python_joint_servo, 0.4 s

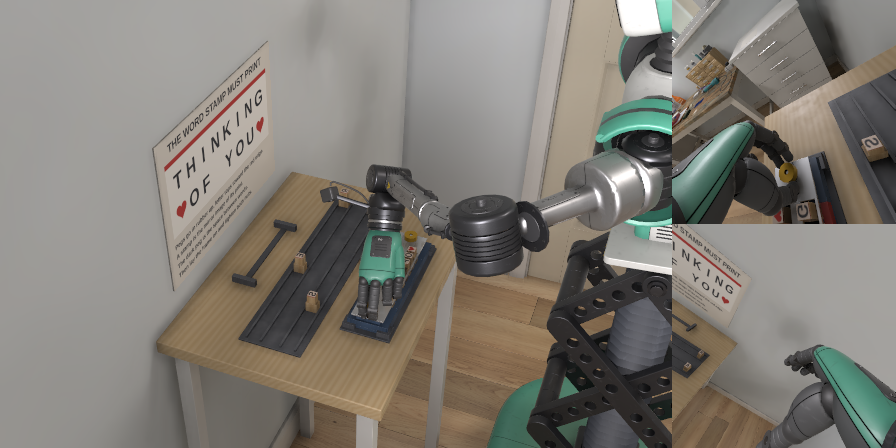R joints -2 138 41 109 118 -68 47, 442 -179 1278, 0 0 -100, 100 0 0, 96, tips 15 -12 123, 21 106 124, 4 106 125, -13 107 122, -28 104 102. L joints 94 56 -108 106 68 -107 155, 428 336 889, -1 3 -100, 25 -97 -3, 25, tips 15 -27 124, 24 -67 125, 7 -66 125, -10 -40 66, -21 -39 60. Torso joints 279. Base. Camera 45 1426 1939, 30 -74 -60, -92 -38 0
right.servo_j([-0.035, 2.408, 0.707, 1.908, 2.057, -1.178, 0.821])
right.gripper.move(0.096)
right.move_thumb(0.015, -0.012, 0.123)
right.move_index(0.021, 0.106, 0.124)
right.move_middle(0.004, 0.106, 0.125)
right.move_ring(-0.013, 0.107, 0.122)
right.move_little(-0.028, 0.104, 0.102)
left.servo_j([1.634, 0.979, -1.882, 1.848, 1.182, -1.876, 2.710])
left.gripper.move(0.025)
left.move_thumb(0.015, -0.027, 0.124)
left.move_index(0.024, -0.067, 0.125)
left.move_middle(0.007, -0.066, 0.125)
left.move_ring(-0.010, -0.040, 0.066)
left.move_little(-0.021, -0.039, 0.060)
torso.move(0.279)
base.move(0.000, 0.000, 0.000)

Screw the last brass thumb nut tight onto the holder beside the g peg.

left.servo_j([1.634, 0.979, -1.882, 1.848, 1.182, -1.876, 2.709])
left.gripper.move(0.005)
left.move_thumb(0.016, -0.039, 0.121)
left.move_index(0.023, -0.060, 0.124)
left.move_middle(0.006, -0.057, 0.123)
left.move_ring(-0.010, -0.040, 0.064)
left.move_little(-0.021, -0.039, 0.058)
